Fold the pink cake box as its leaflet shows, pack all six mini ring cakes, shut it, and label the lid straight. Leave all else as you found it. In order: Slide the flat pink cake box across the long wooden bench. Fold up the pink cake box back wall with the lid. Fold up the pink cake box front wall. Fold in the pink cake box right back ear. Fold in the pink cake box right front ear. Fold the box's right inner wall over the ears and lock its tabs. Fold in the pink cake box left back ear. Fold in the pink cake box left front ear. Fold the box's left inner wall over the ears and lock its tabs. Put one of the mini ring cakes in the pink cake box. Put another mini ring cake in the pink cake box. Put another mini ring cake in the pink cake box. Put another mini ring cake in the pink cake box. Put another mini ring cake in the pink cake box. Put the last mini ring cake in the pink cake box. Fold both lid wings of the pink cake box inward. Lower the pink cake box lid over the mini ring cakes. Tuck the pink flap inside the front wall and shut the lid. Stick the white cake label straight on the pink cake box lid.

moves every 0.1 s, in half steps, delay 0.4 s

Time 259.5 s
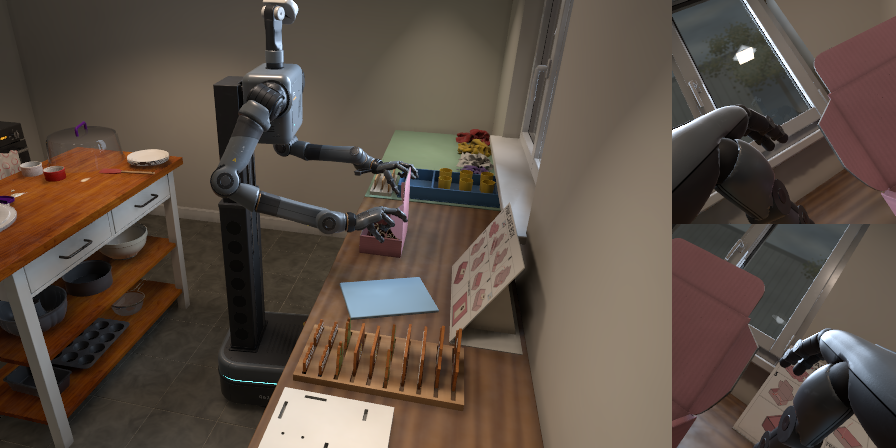C526 R546685623575564517565424499086t517496624i528598625m506600625r487540567e412648624 L572685722558564450443576530086t517504624i528402625m506400625r487459567e449665786

R516484501509492504500t500504500m500495500 L512482490494508509500t500500499i500502499m500505500e528500510
R518482502509492504500t500504500i500497500m500495500 L512484490494508507500t500496500i500504500m500505500e527500508
R516482503507492504500t500504500m500495500 L514484491494508507500t500495500i500505500m500505500
R516482503507492504500t500504500i500497500m500495500 L512482490496508507500t500495500i499506500m500505500
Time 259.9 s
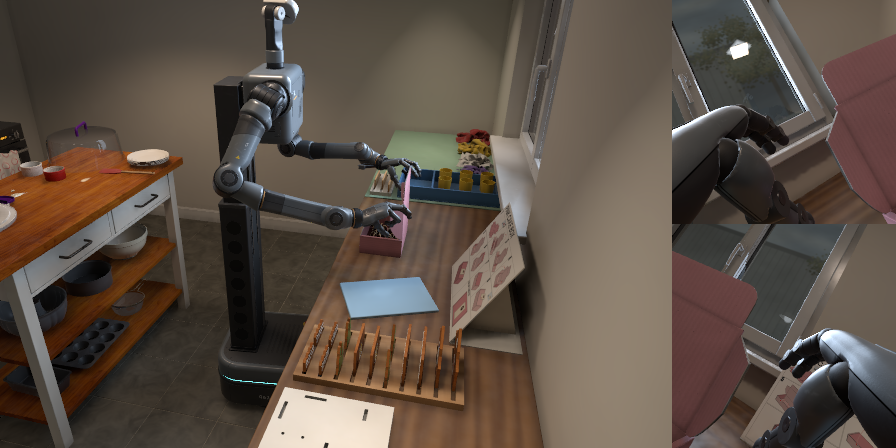C526 R550681624571565525568426499077t517501624i528594625m506595625r487540567e416644617 L575681719551565444440574531078t517500624i528405625m506406625r487460567e454665786

R516482503507492504500t500504500i500495500m500495500 L512482490496508507500t500496500m500505500
R516480501507492504500t500504500i500497500m500495500 L512482490494508507500t500496500i500505500m500504500
R516484501509492504500i500497500 L512484490494508507500t500496500i500504500
R510490502505494503500i500497500 L508488493497506505500t500491500i500505500m500504499r500499499
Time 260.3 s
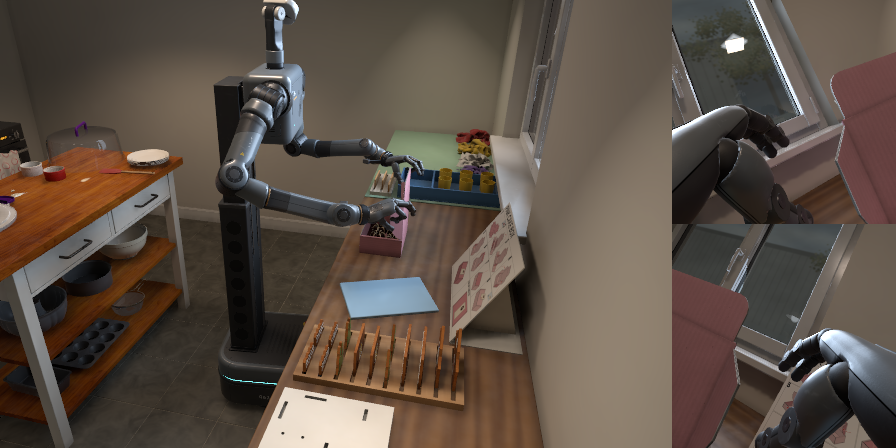C526 R553678625567566534570429499068t517505624i528591625m506589625r487540567e420639610 L577677717544566439437571532068t517495624i527411625m506412625r487460567e460665788

R502496500 Lt500499500i500501500m500501500r500499500
Ri500497500 Lt499500500
Rt500504500i500500499m500497500 Lt500502500i500499500r500500501
R500500500t500501500m500499500
